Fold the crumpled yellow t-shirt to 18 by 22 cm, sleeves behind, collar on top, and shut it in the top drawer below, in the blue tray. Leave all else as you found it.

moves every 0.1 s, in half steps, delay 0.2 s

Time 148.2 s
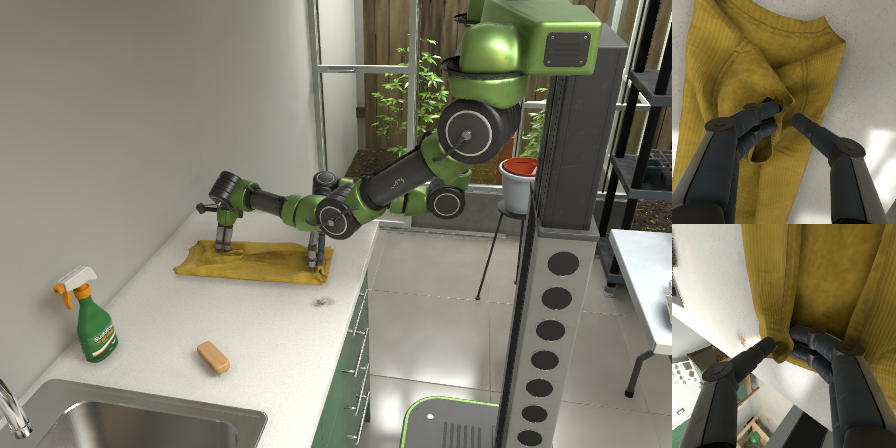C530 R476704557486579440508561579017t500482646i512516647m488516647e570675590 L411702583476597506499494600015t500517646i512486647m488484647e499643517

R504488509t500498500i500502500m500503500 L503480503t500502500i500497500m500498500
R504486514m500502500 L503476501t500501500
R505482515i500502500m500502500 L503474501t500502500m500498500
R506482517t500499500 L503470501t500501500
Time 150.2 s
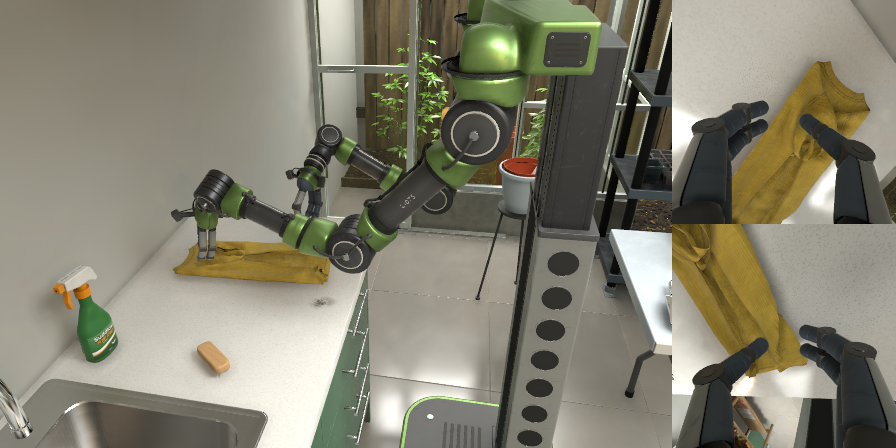C530 R469689594481595476550530581034t500474646i512525647m488525647e565673595 L405685549475597506465485593035t500527646i512475647m488474647e504655501

L498494472
L500496491500498500500
hold
hold
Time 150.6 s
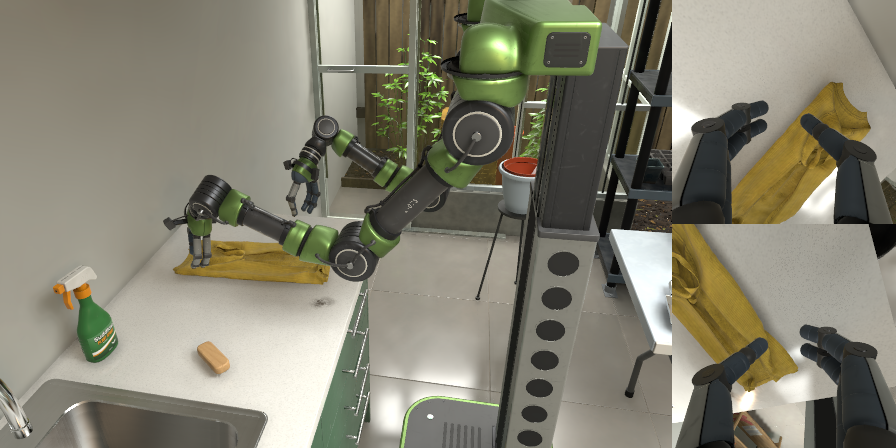C530 R467686602483598486560521577035t500473646i512526647m488526647e561672597 L403683540475597507457483589036t500527646i512475647m488474647e505656497

B501500500
B508500500
B520500500
B531500500
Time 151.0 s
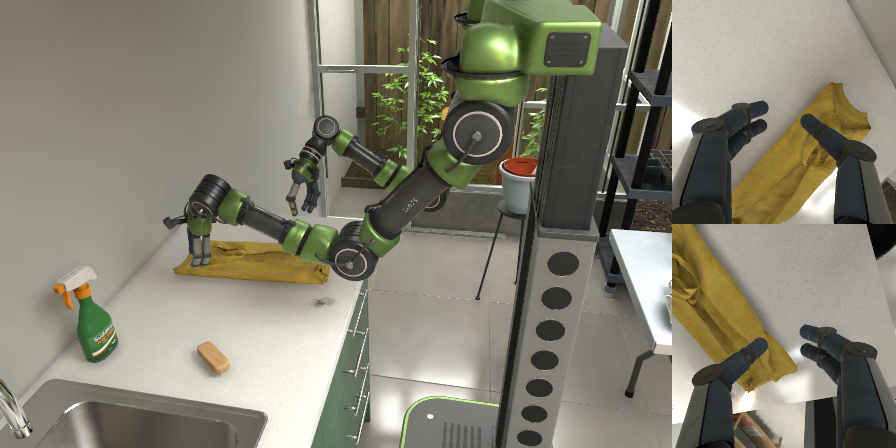C530 R467686602483598487560521577035t500473646i512526647m488526647e560672597 L403683540475597506457483589036t500527646i512475647m488474647e505656497

R492504501 B535500500
B533500500
B525500500
B512500500
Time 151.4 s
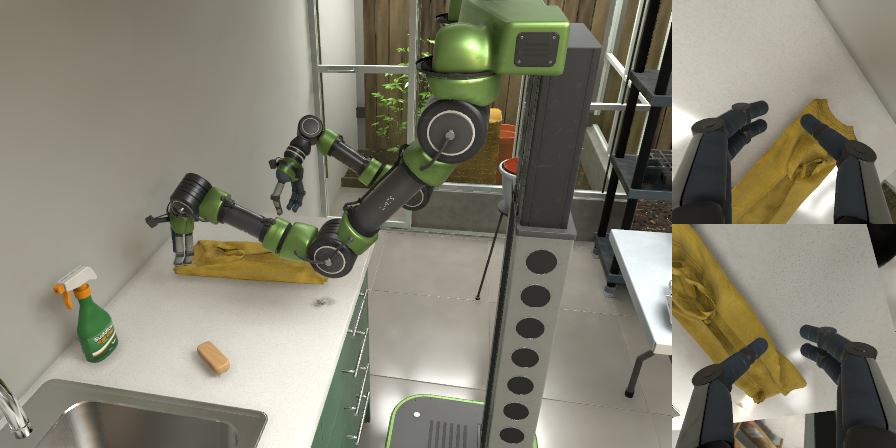C530 R453686605483598487560521577035t500473646i512526647m488526647e549672599 L390684543475597506458483589036t500527646i512475647m488474647e493656500

L518488496
hold
hold
hold
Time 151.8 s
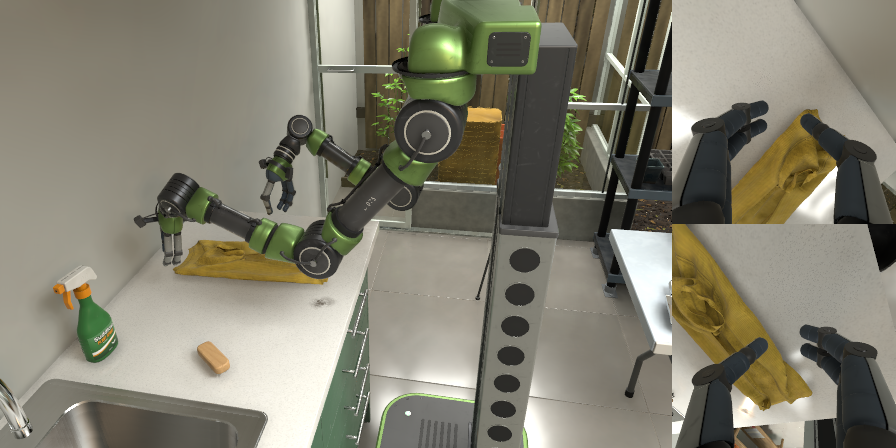C530 R449686606483598487560521577035t500473646i512526647m488526647e543672601 L386683544475597506457483589036t500527646i512475647m488474647e487657501

hold
hold
hold
hold
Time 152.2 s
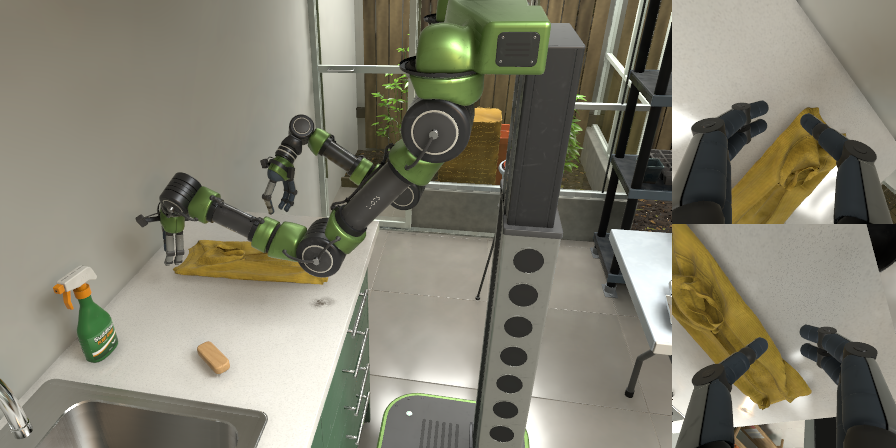C530 R449686606483598487560521577035t500473646i512526647m488526647e543672601 L385683544475597506458483589036t500527646i512475647m488474647e487656501

hold
hold
hold
hold
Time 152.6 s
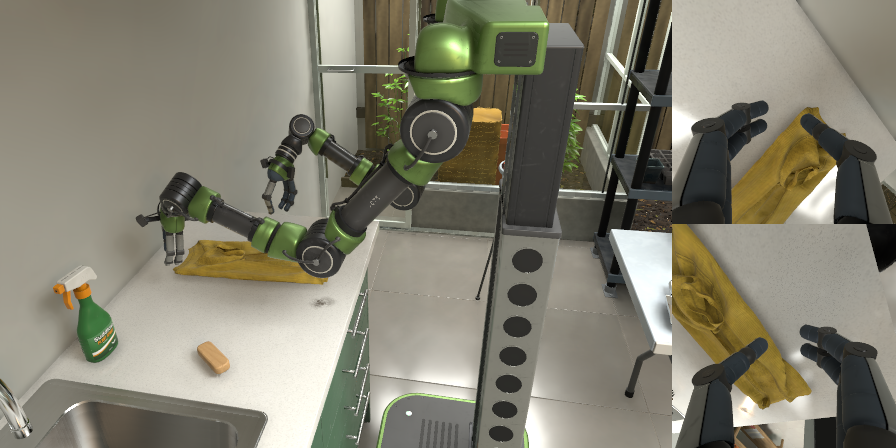C530 R450686606483598487560521577035t500473646i512526647m488526647e543672601 L386683544475597506458483589036t500527646i512475647m488474647e487656501

R471502494502510499500t500499500i500501500m500501500 L499504507501496497500t500501500i500498500m500499500
R441504487505520496500t500498500i500502500m500502500 L499508516500490496500t500502500i500497500m500498500
R417506483506526495500 L497512523501486493500
R411506483506528495500t500497500i500503500m500503500 L496514524501484493500t500502500m500498500
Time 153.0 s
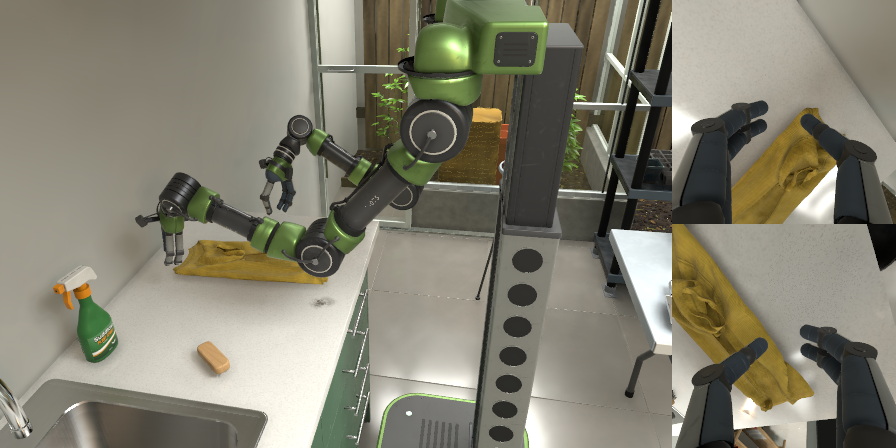C530 R447686606483598488563520575036t500473646i512526647m488526647e542672601 L386684545476597506456483588037t500528646i512474647m488473647e487656501

R409506484506530495500m500502500 L495514522501486493500i500499499
R411506483506530495500i500502500m500502500 L495512522501486493500t500502499i500498499m500498499
R412506481507530497500 L497512523501486493500
R412506481507530497500t500498500i500502500m500502500 L497512523501484493500t500502500i500497500m500498500
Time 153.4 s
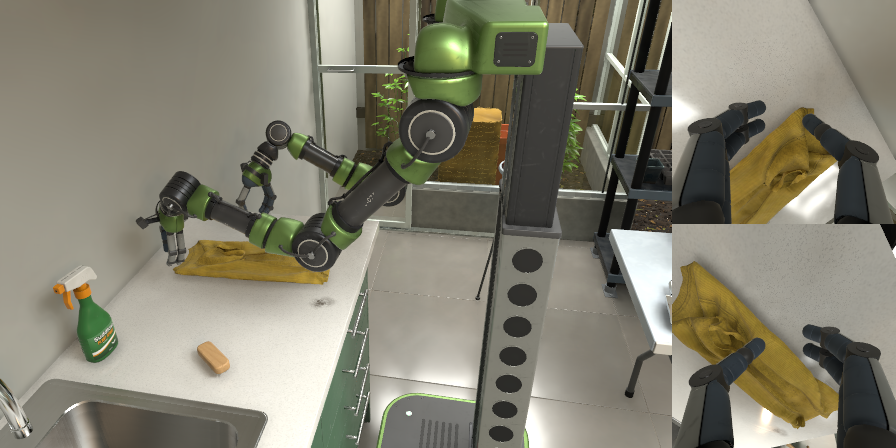C530 R431688603486599494575514564042t500470646i512529647m488529647e532668601 L384686549480598504448485584041t500530646i512472647m488471647e485654504

R410506481507528497500 L496512526502484495500
R410508481506528495500 L494514529502484495500
R412512481505528496500 L493518534501484493500
R411514479501528497500 L492518536502482490500
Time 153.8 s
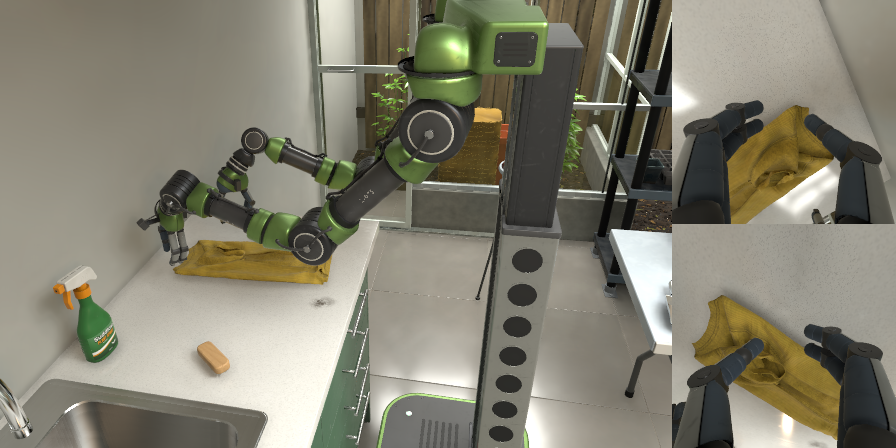C530 R415689601489599500586509550045t500468646i512530647m488530647e520662599 L384689553483599504440487579045t500532646i512469646m488470647e484652507

R412518476498528496500 L492518541501480488500
R412520476497526497500 L491520544500480489500
R419522477497526497500 L491520544500480489500
R430522481497526497500 L493522538500480489500
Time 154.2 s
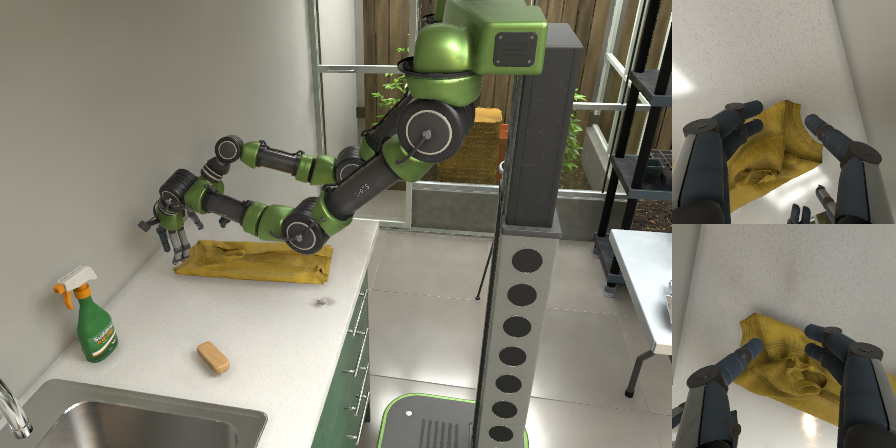C530 R399693597493600502593506535046t500468646i512531647m488531647e507653596 L382693560489599503431491571046t500532646i512469646m488469647e480648511

R449524484498520496500 L495524528500484491500
R466528489498512496500 L499528518499488494500
R484530494498508496500 L502530510499492494500
R497530497498506496500 L503530503498494495500
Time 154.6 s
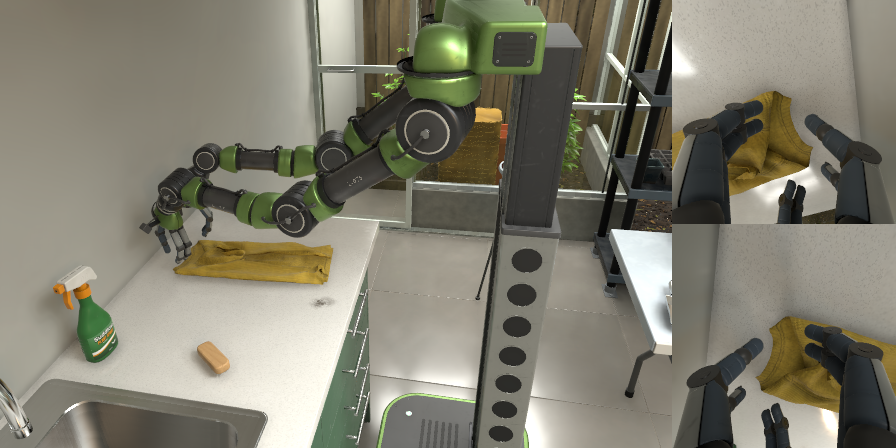C530 R387697594496600501598503522046t500468646i512531647m488531647e494640594 L380697566496600501423496563046t500532646i512469646m488469647e476640517

R502520499 L502520499
hold
R504500500
hold
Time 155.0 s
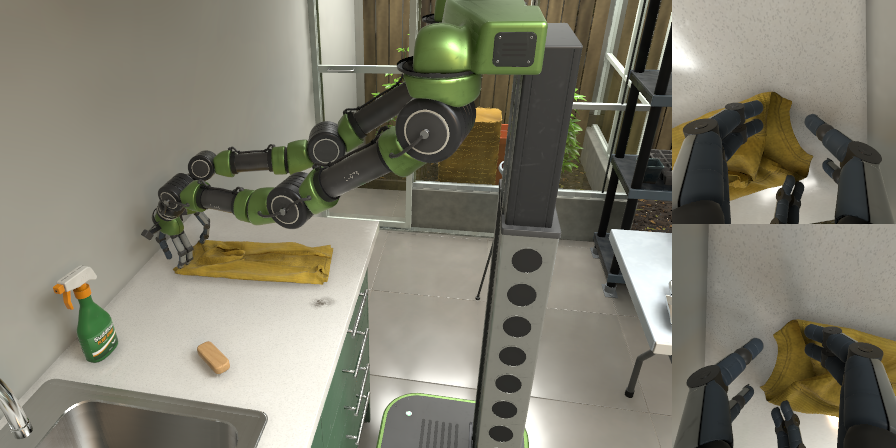C530 R385702594498600500598501519046t500468646i512531647m488531647e490633594 L380702567499600500421499561046t500532646i512469646m488469647e473636519

hold
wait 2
R506496499 L506496499
hold
R507496501
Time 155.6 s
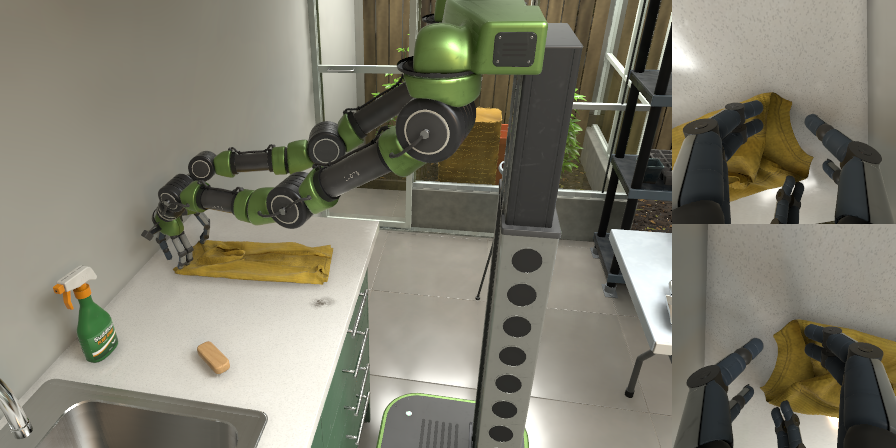C530 R385702594498600500598502519046t500468646i512531647m488531647e490633594 L380702567498600500421499561046t500532646i512469646m488469647e473635519

hold
hold
hold
hold
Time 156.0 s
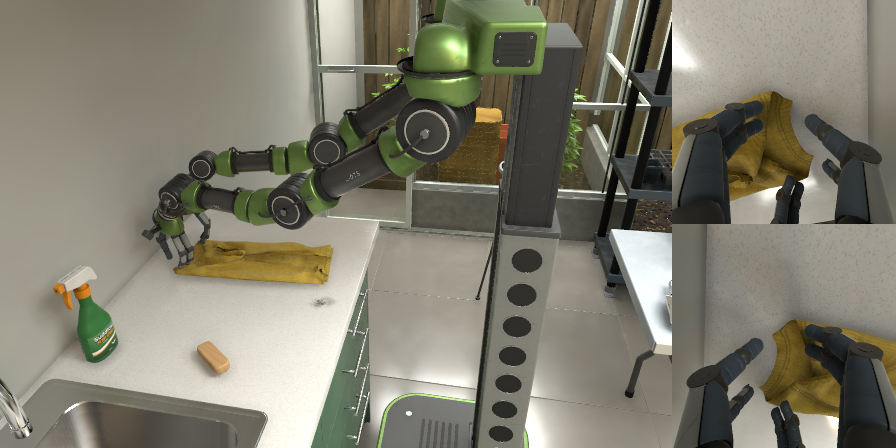C530 R385702594498600500598502519046t500468646i512531647m488531647e490634594 L380702567498600500421499561046t500532646i512469646m488469647e473636519

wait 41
R505504498 L504504498
R505510498 L503510497
R506514499 L503516497
R506516499 L502516495
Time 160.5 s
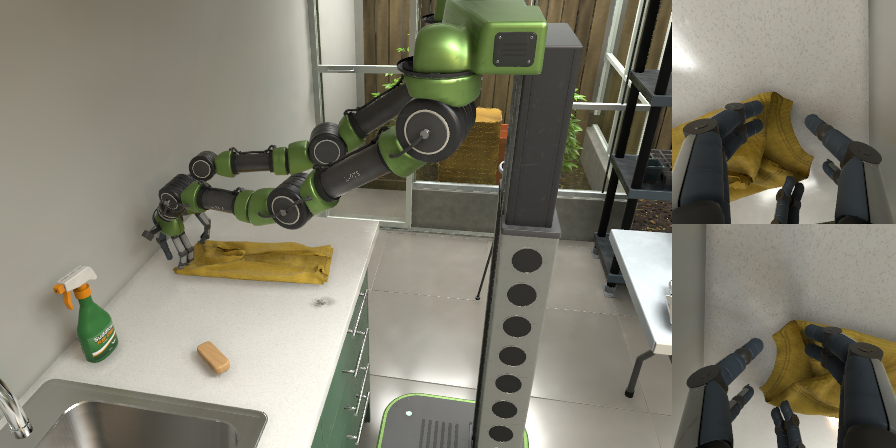C530 R385703594498600500598502519046t500468646i512531647m488531647e490634594 L381703567499600500421499561046t500532646i512469646m488469647e473636519

R506516499 L505516496
R508516499t500502500i500499500m500499500 L505514496t500499500m500501500
Rt500505499i500496499m500497499 L506510495t500495499i500503500m500504499
R511504500t500504500i500496500m500497500 L506506495t500496500m500504500
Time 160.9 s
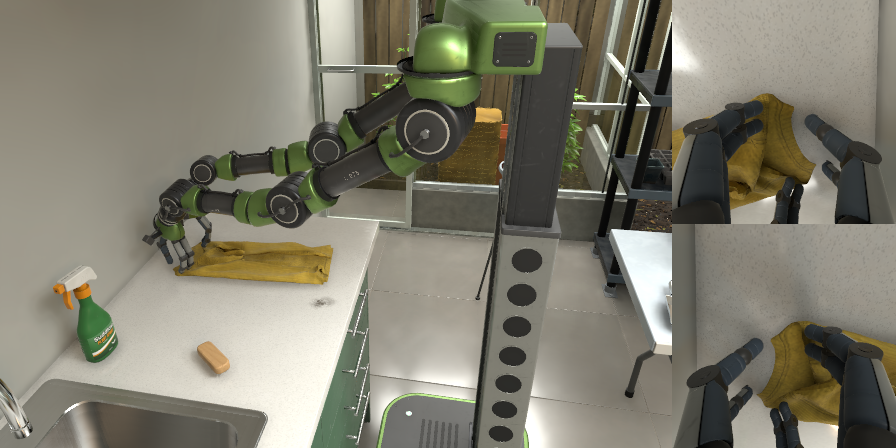C530 R386706594498600500598502519046t500468646i512531647m488531647e490634594 L380706567499600500420499561046t500532646i512469646m488469647e473635519

R509504500t500507498i500495499m500495499 L508506494t500495499i500503500m500504500
R509504500t500503500i500498500m500498500 Lt500489497i500508498m500509498
R509504500t500504499i500497500m500498500 L506504495t500499500i500501500m500501500
R509504500t500509498i500493499m500493499 L506504495t500492498i500506499m500506499
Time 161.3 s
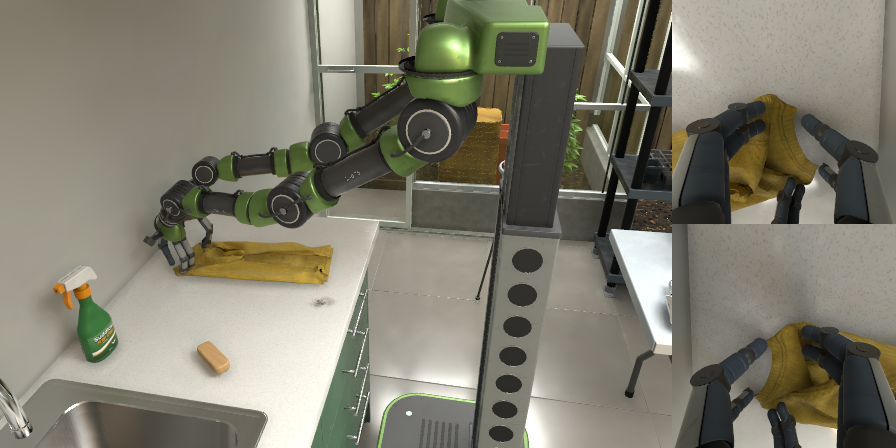C530 R387706594498600500598502519035t500474645i512526646m488526646e490634594 L381706566499600500420499561037t500527645i512473646m488473646e473635518

R509502500t500500501i500500501m500500501 L508502494t500501502i500500502m500501502
R510502502t500507498i500495499m500495499 L508504494t500497500i500501501m500501501
R510502502t500516494i500487497m500487497 L508504494t500488496i500509498m500509498
R510502502t500528487i500479493m500479493 L508504494t500475489i500518494m500518494
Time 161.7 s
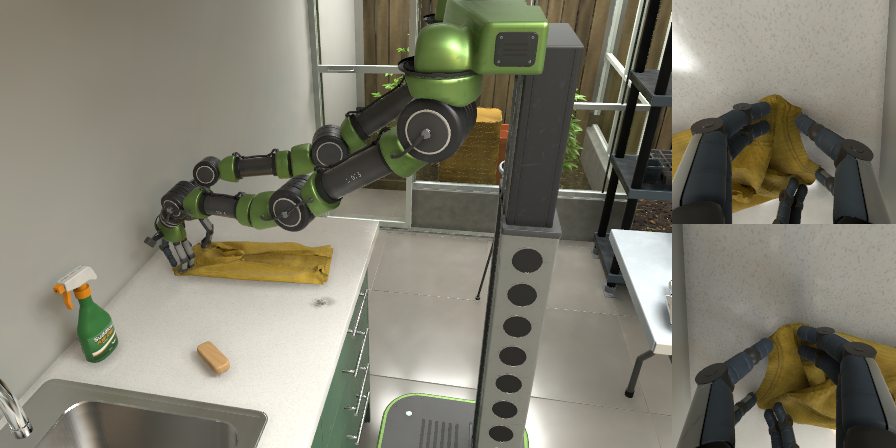C530 R387706594498600500598502519027t500479645i512523646m488523646e491636594 L382706566498600500420499561027t500521645i512477646m488478646e474637518

R509502500t500524488i500480493m500480493 L508504494t500473486i500522492m500522492
R509500500t500513495i500487496m500487496 L509500496t500481490i500517494m500518493
R509496500t500483510i500510506m500510506 L509498496t500492498i500510498m500510497
R511496500t500484510i500508506m500508506 L509496496t500516511i500492506m500491506
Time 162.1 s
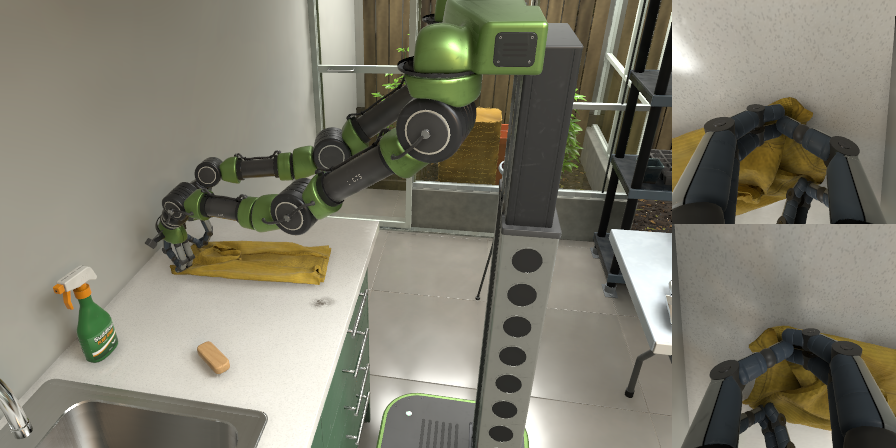C530 R388707594498600500598502519000t500501635i512506641m488506641e493638594 L382707565499600500420499561000t500499635i512494640m488494641e475639517

Rt500488507i500506504m500506504 L509498496t500514509i500492505m500492505
R509500500t500494503i500504502m500504502 Lt500515508i500491505m500492505
R507502501 L507502497i500493503m500493503
Ri500504502m500504502 L505502498i500494503m500494503
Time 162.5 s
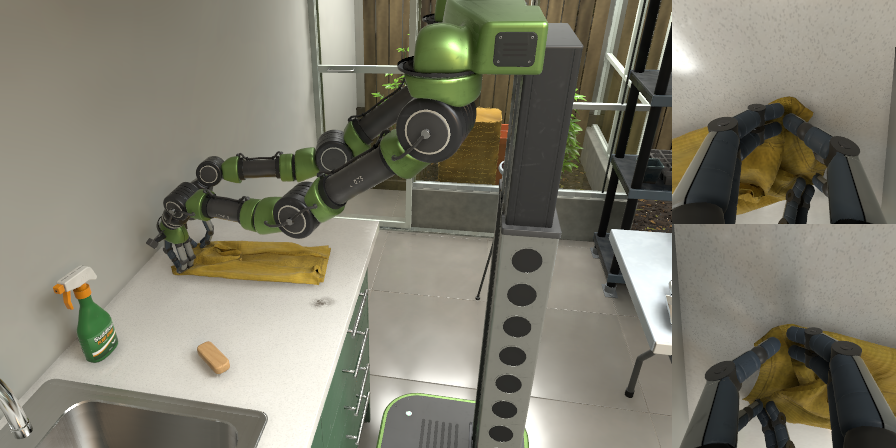C530 R389706594498600500598502519007t500487645i512511645m488511646e494640594 L383707564498600500421498561003t500510643i512490645m488490645e476641516

Ri500504502 Li500494502m500494502
Ri500505502m500504502 Lt500501500m500494502
Rm500504501 Lm500494502
Rm500504501 Li500495502
Rt500505500i500497501m500497501 Lt500495500i500503501m500503501
Rm500496500 Li500505500m500504500
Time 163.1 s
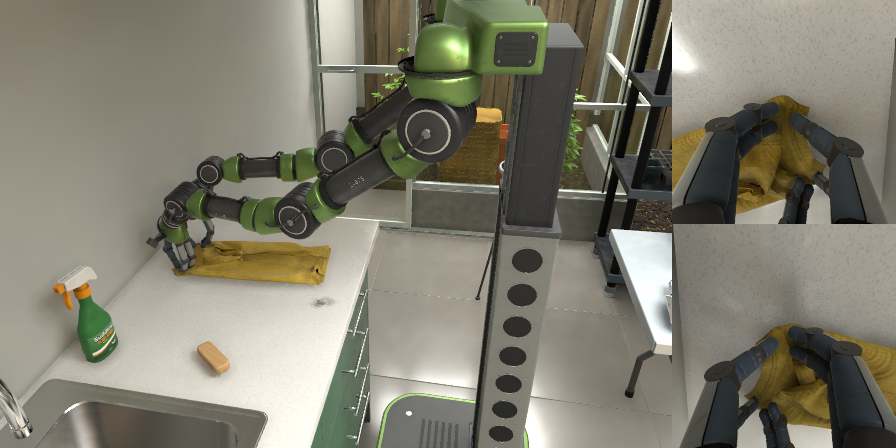C530 R390706594498600500598502519011t500485646i512513646m488513646e494640594 L383706564498600500421498561012t500515645i512486647m488486647e476641516

Rt500505500i500496500m500495500 Lt500495500i500506500m500505500
Rt500505500i500495500m500495500 Lt500495500i500506500m500506500
Rt500505500i500495500m500495500 Lt500495500i500505500
Rt500506500i500495500m500495500 Lt500495500i500505500m500505500
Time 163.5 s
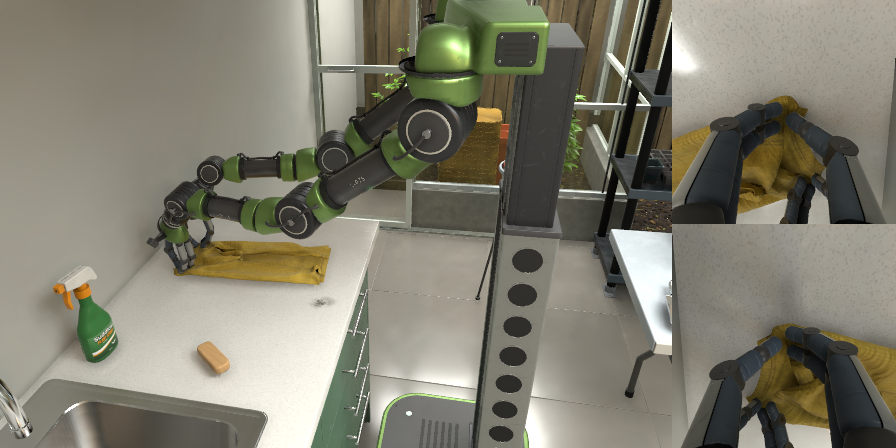C530 R390706594498600500598502519003t500489646i512510646m488509646e494640594 L384706564498600500421499561003t500510646i512491647m488490646e476641516

Rt500506499i500495500m500495500 Lt500494500i500505500m500505500
Rt500506499i500495500m500495500 Lt500494500i500505500m500505500
Ri500495500m500495500 Li500505500m500505500
Rt500510495i500493497m500493497 Lt500489495i500508497m500508497
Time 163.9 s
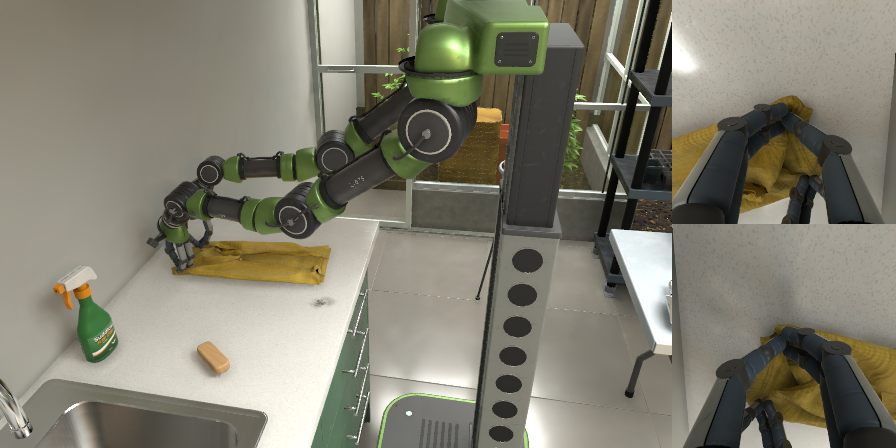C530 R390706594498600500598502519000t500494646i512505647m488505647e494640594 L384706564498600500421499561000t500506646i512496647m488495647e476641516

Rt500522487i500484491m500484491 Lt500477486i500518491m500518491
Rt500532478i500476485m500476485 Lt500468477i500526485m500526485
Rt500531479i500476486m500476486 Lt500469478i500525485m500525485
Rt500528480m500477486 L504504498
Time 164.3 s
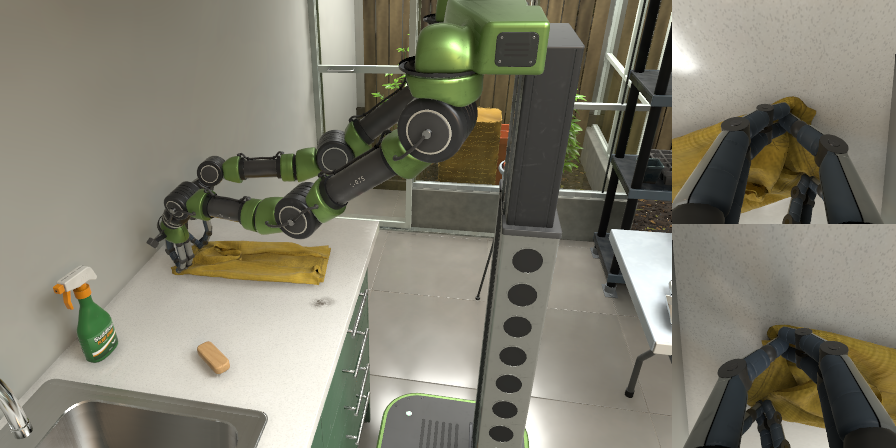C530 R390707594498600500598502519000t500498645i512502646m488502646e494640594 L384706564498600500421499561000t500502645i512498647m488498646e476641516

Rt500523483m500480488
Rt500519486i500483490m500484490
Ri500485491 Lt500480485i500518489m500515490
hold
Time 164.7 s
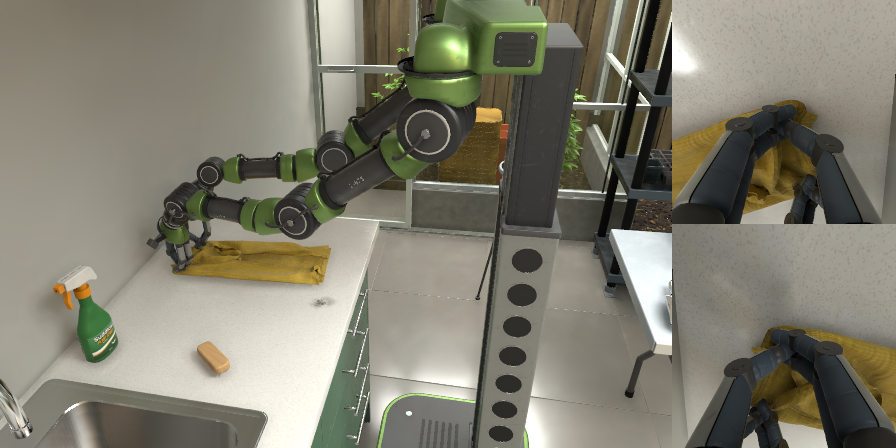C530 R390707594498600500598502519000t500508639i512495642m488494642e494640594 L383707564498600500420499561000t500492640i512506643m488507642e477641516

hold
R504492498 L504492498m500514492
R504486498 L504486498
R504480498 L502480499
R504478500 L502478499i500515491
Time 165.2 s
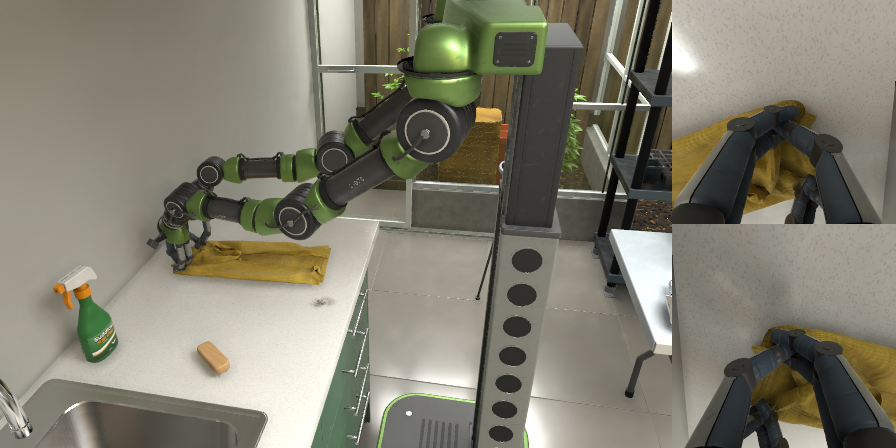C530 R390707594498600500598502519000t500508640i512495642m488494642e495640594 L384707564499600500421499561000t500492640i512507642m488507642e477641516

R502482499t500511493i500491495m500492495 L501484502t500489492i500509495m500507495
R499490498t500499500i500501500m500501500 L500490504t500501500i500499500m500498500
R495496498501500497500t500480505i500517504m500518504 L498494505499500498500t500520505i500483504m500482504
R494496496t500487505i500510504m500510504 L498496505t500513505i500490503m500489504
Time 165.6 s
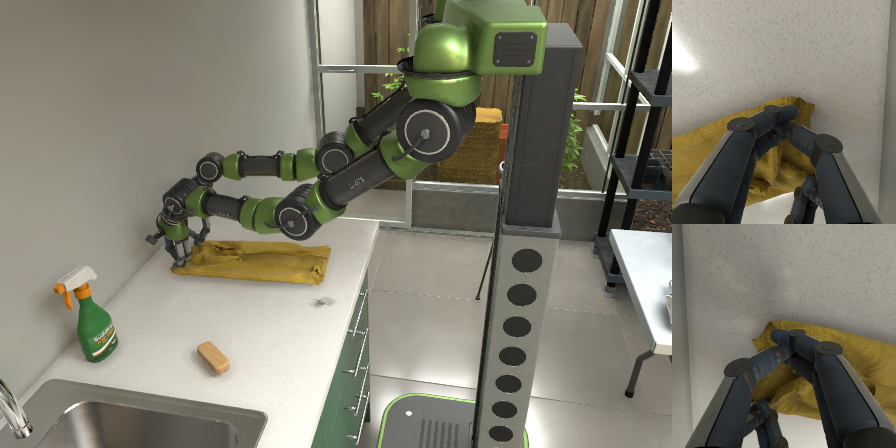C530 R390704594498600500598502519000t500507640i512495643m488495642e495641594 L383704564498600500421499561000t500492640i512506643m488507642e477642516

R494496496t500480505i500517504m500518504 L498496505t500520505i500483503m500482504
R496498495499500498500t500486506i500513505m500513505 L496496506t500514506i500487505m500487505
R494496496t500477505i500522505m500522505 L498496505499500498500t500523506i500478506m500478506
R494496496499500498500t500484506i500515506m500515506 L498496505t500517506i500485506m500485506
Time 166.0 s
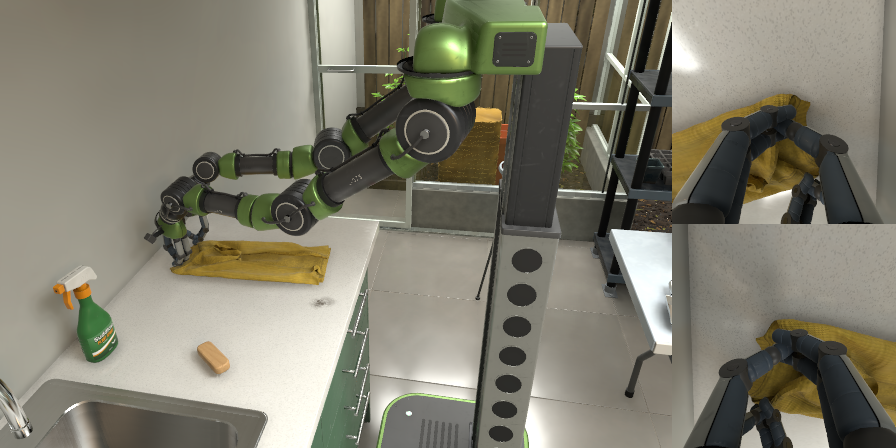C530 R388703594500600501598500519000t500503639i512497641m488497641e493638594 L382704565499600500421500561000t500496639i512504641m488504641e475639517

R497496497t500475506i500523506m500524506 L498496505499500498500t500525506i500476506m500476506
R497496497t500481507i500517507m500518507 L498496505t500520507i500483507m500483507
R497496497501500497500t500473507i500526507m500526508 L498496505499500498500t500526507i500475508m500474508
R496496495t500470506i500525505m500526506 L498496505t500530507i500467508m500470508
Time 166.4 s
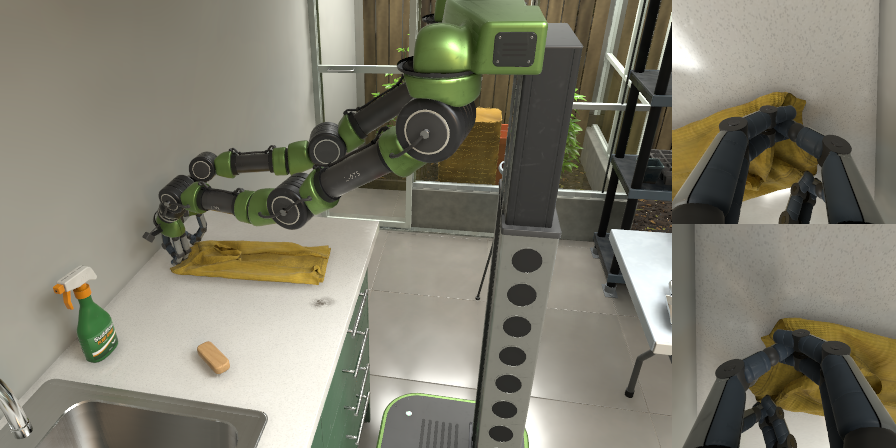C530 R387703593501600500598499518000t500501638i512499641m488499640e490634594 L381703566501600499421501561000t500497638i512503640m488503639e473636518

R498494496t500480501i500519501m500520501
Rt500489500m500512500 Lt500522502i500479502m500479502
L504496500t500510500
Rt500499500i500502500m500502500 Lt500505500i500497499
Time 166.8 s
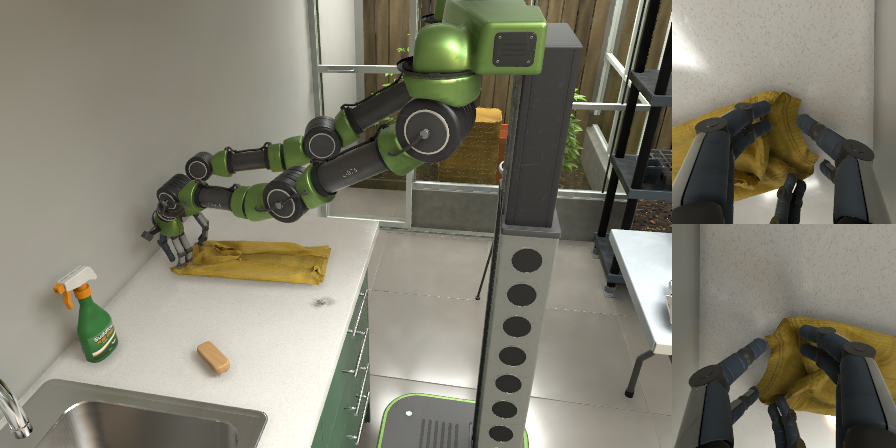C530 R385703593502600500598498518040t500470645i512527647m488528647e487630594 L380703567501600499421502561033t500525645i512474648m488476647e471632520

Lm500498500
hold
Rt500501501m500499500 Lt500499501
R504496500i500499500e496504502 L504496498m500501500e494502501
Re501520502 Le496516500
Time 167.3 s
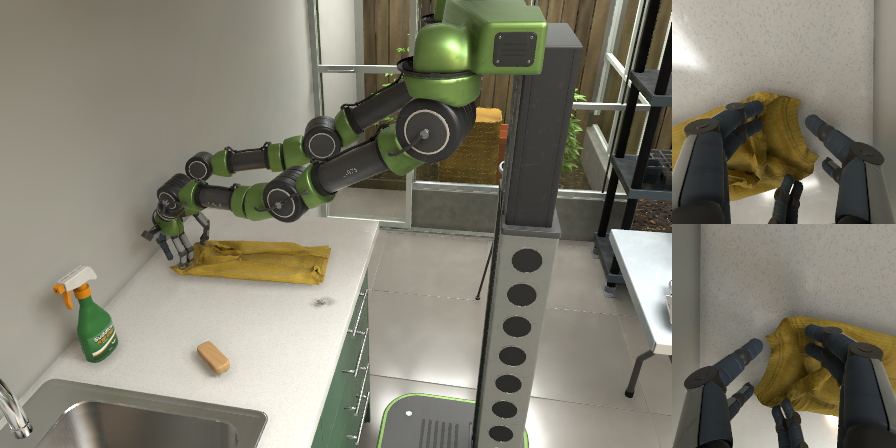C530 R385703593502600500598498518046t500468645i512531647m488531647e487629594 L381703568501600499421502561046t500532645i512469647m488469647e471632520

Re503534501 Li500501500e497530499
Re503540501 Le499536498
Re500542500 Le497540499
Re498542501 Le497540499
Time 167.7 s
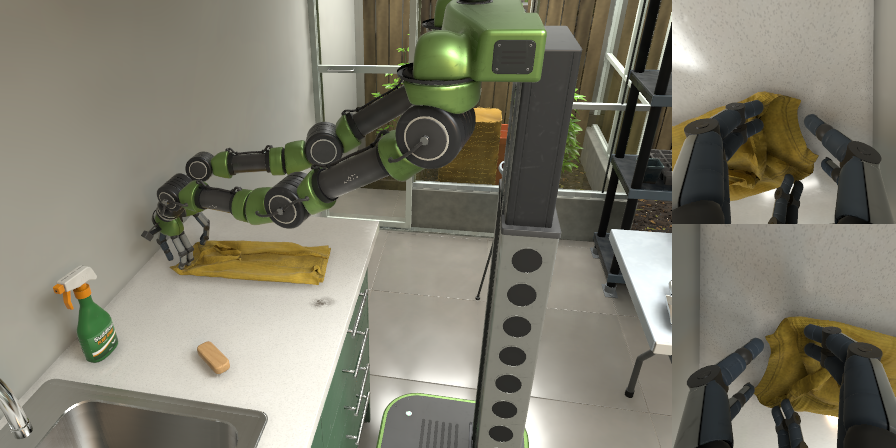C530 R385703593502600500598498518045t500469646i512530647m488530647e488634594 L381703568501600499421502561045t500531646i512469647m488469647e472636520

Re498540501 Le496538500
Re496534502 Le494532501
R504498498e496524500 L504498498e494522501
Re494514501 L504500498e494512501
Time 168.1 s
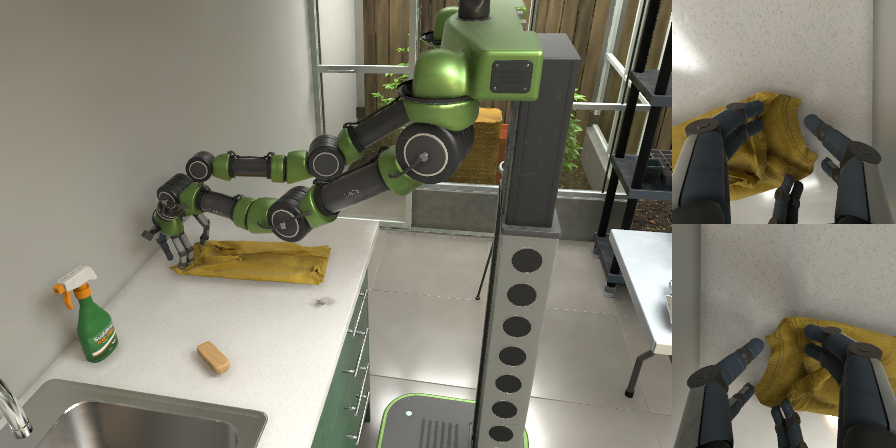C530 R385703593502600500598498518044t500469646i512530647m488530647e489643594 L381703568501600499421502561045t500531646i512470647m488470647e472645519

hold
L504498498
hold
hold
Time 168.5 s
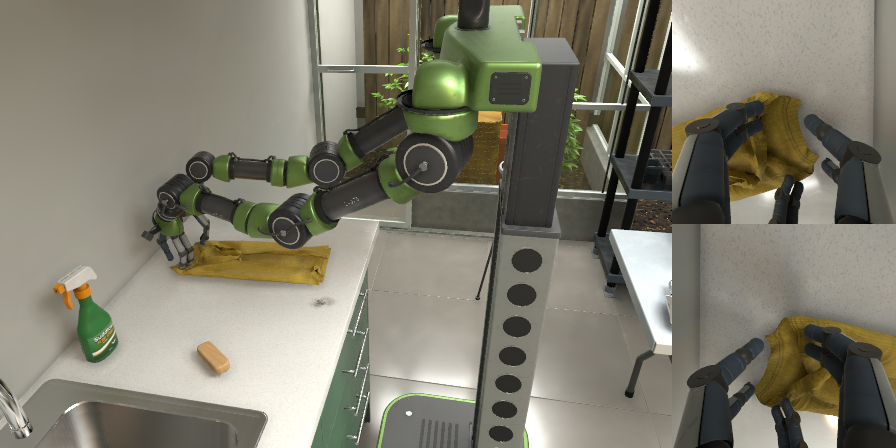C530 R385703593502600500598498518044t500469646i512530647m488530647e489647594 L381703568501600499421502561045t500531646i512470647m488470647e472649519

hold
R501498502501500497500t500499500i500501500m500501500 L498492501499502498500t500501500i500499500m500499500
R496496502500498496500t500498500i500502500m500502500 L494482501499504498500t500502500i500498500
R495496502501498493500 L489476500499506498500
R495496502501498493500 L491476500499506498500
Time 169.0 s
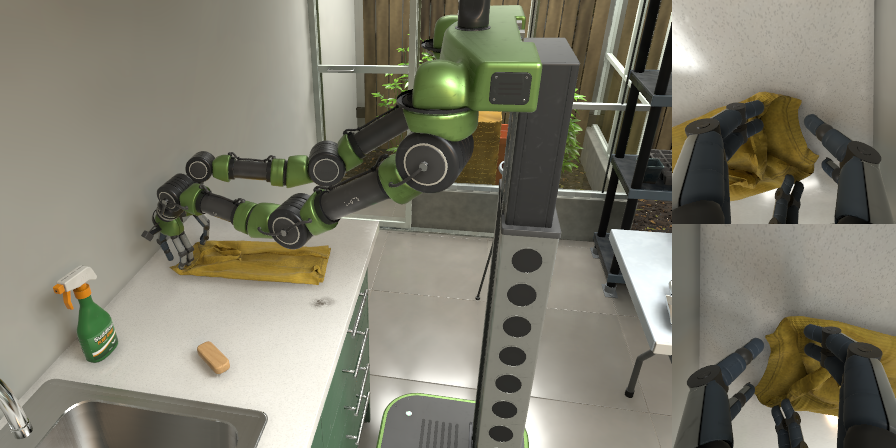C530 R385703593502600501598498518045t500469646i512530647m488530647e488647594 L381703568502600499421502561045t500531646i512470647m488469647e472649519

R496498502502498490500 L497482499496504495500
R500498500502498490500 L504488498495502494500
R502498499502500490500 L506496499494500492500
R508498499501500493500e462400498 L506498499494500492500
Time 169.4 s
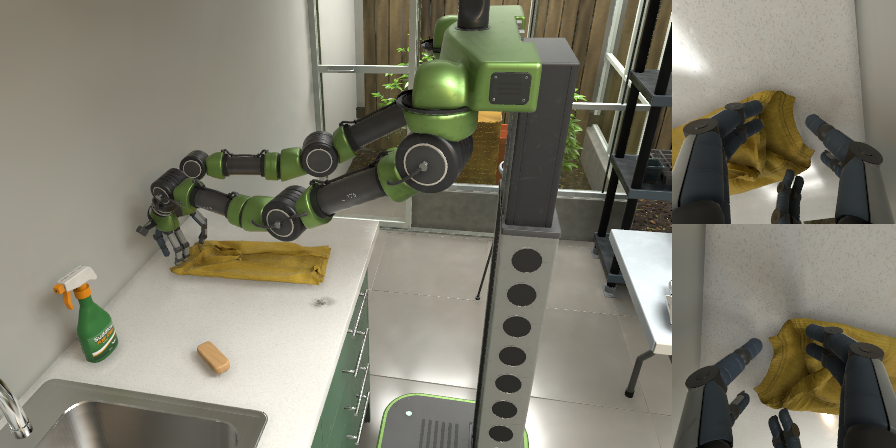C530 R384703594507600501598493520048t500467646i512532647m488532647e484639594 L378699568503600497423504563048t500533646i512468647m488469647e469644520

Re473426499 L506498499
hold
hold
hold
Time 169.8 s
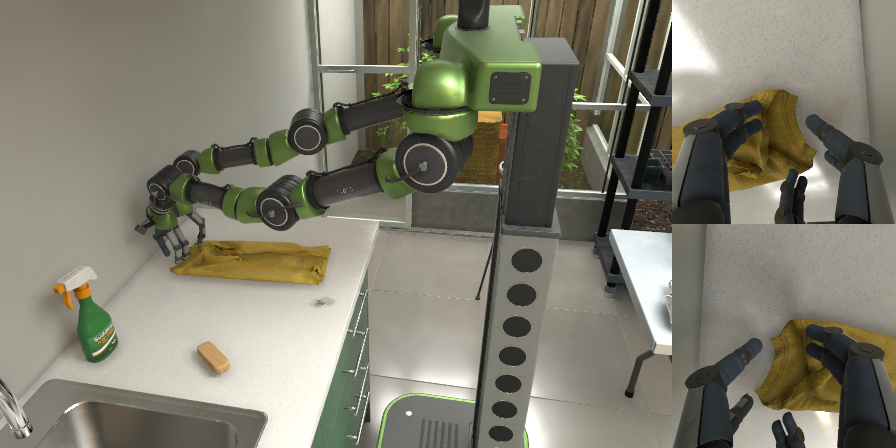C530 R383703594512599502597488520048t500467646i512532647m488532647e478623594 L379699568508599494423510563048t500533646i512468647m488469647e467638522

hold
hold
hold
R513498499e504528500 L508502499499500498500t500502500i500498500m500498500
R514500498e513550500 L512506497497500497500t500503500i500497500m500496500
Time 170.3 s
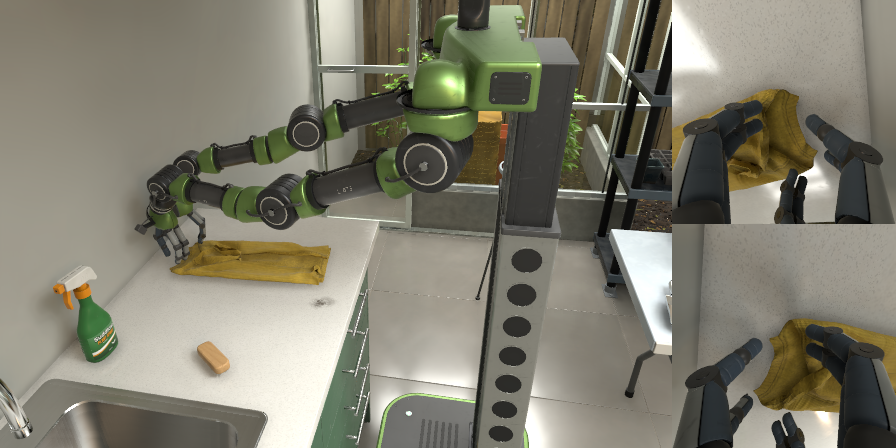C530 R383703593512599502597488520048t500467646i512532647m488532647e477621594 L379699568508599494423510563048t500533646i512468647m488469647e466638522

R517502499e515554500 L514508498496500495500
R517504499e509538500 L514508498
R513504499e503510501 L513510499
R511506500e494492501 L510514498499500498500
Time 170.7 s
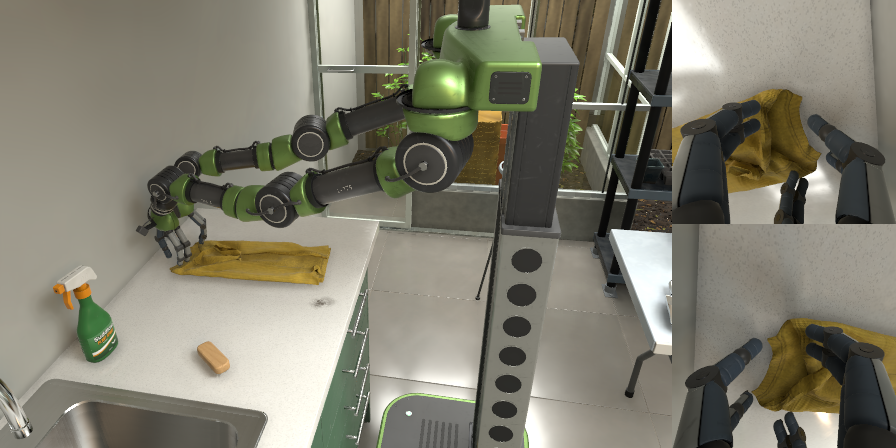C530 R384704593512599502597488520048t500467646i512532647m488532647e480628594 L380700568510599492423513563053t500536646i512466647m488466647e466637522

R508506499e489480500 L505516498
R508506499 L505516498
R508506499 L505516498
R509506500e480448500 L505516498
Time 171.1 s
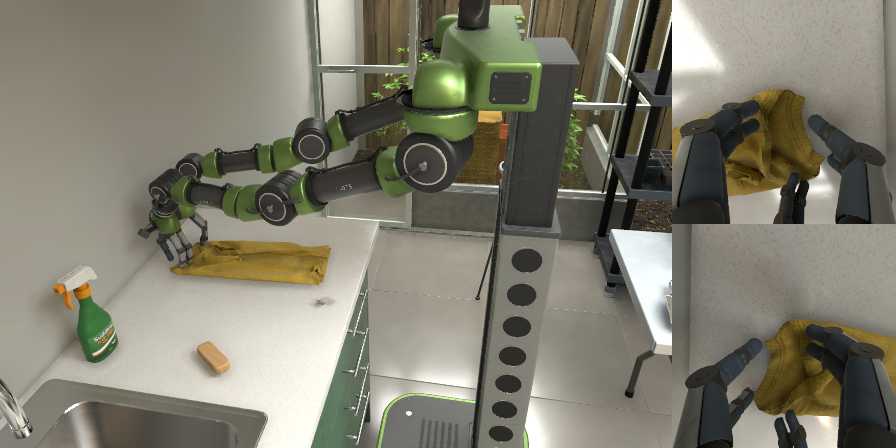C530 R384705593512599502597487520048t500467646i512532647m488532647e480630594 L381703568511599491424514563053t500536646i512466647m488465647e466636523

R511504500e484458499 L505514498
R513506500t500501500i500499500m500499500e494488501 L505514498t500499500i500501500m500501500
Ri500498500m500498500e501512502 L507512497t500496499i500504499m500504499
R513506500501500497500t500504500i500496500m500496500 L508510494497500497500t500491499i500508499m500508499
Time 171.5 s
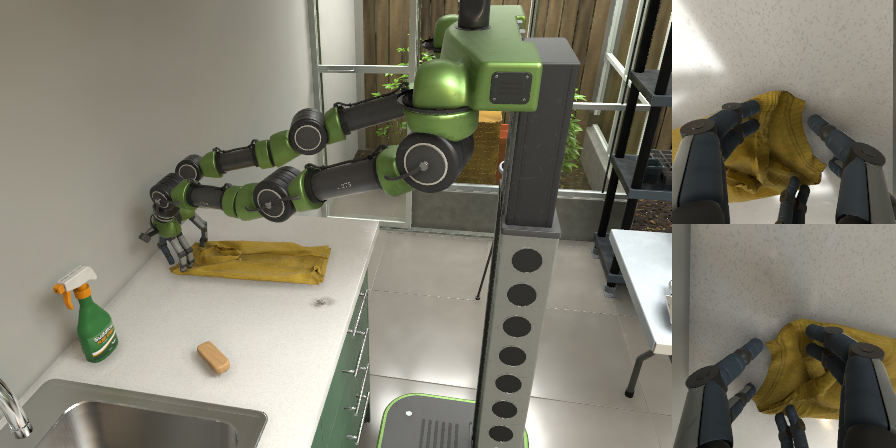C530 R384706593512599502597488520047t500468646i512532647m488532647e478624594 L381706568511599491424514563053t500535645i512466647m488465647e465634523

Rt500506499i500495499m500495499 L510510493t500483496i500514497m500514497
R518506501502500495500t500513497i500490498m500490498 L514508492496500495500t500481495i500514497m500515497
R521506502t500521494i500484496m500484496 L516506491496500495500t500479494i500517496m500517496
R521502502501500493500t500523492i500482495m500482495e498494501 L515500493t500490498i500510498m500510498e489468505
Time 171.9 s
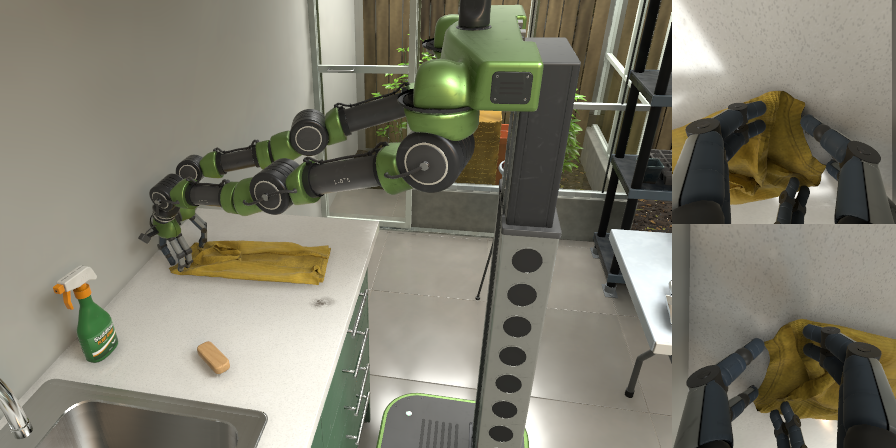C530 R384706593512599502597488520040t500471645i512528647m488528647e478624594 L380707568511599491424515563031t500523643i512475645m488475645e464629524

R518498501t500518493i500484495m500484495e500504500 Lt500500502i500503501m500503501
R515496500t500507498i500491498m500492498e504516500 L511496495499500498500t500506504i500498502m500498502
R513498500t500499503i500498501m500498501e504524500 L513496494499500498500t500507504i500496502m500496502
Rt500495504i500502502m500501502e503514501 Lt500508504i500495502m500495502
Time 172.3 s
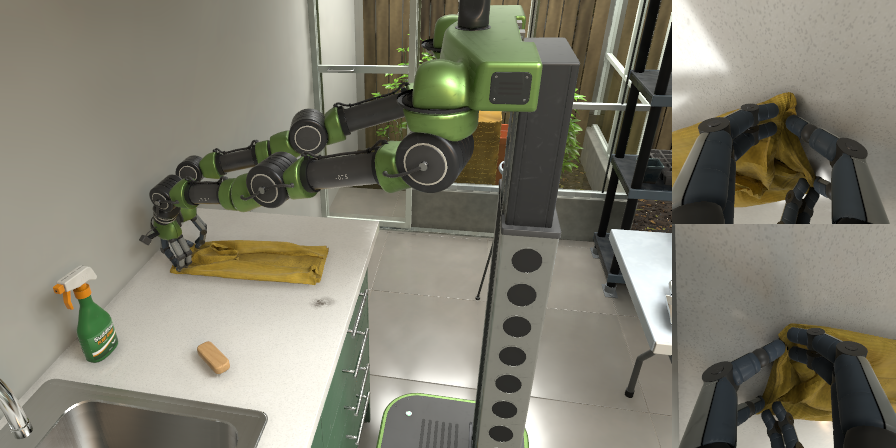C530 R386707593515599503597485520000t500494637i512510642m488510642e478624593 L381707567513599489424517563010t500512641i512485643m488485644e462626525

R513496500501500497500t500494504i500504502m500503502 L514498492497500497500t500509504i500495502m500495502
Rt500491504i500507503m500507503 Lt500510504i500497502m500497502e496488502
Rt500490504i500509503m500509503 L513502494t500510504m500499501
R509498500t500492503i500508503m500508503 Lt500510503
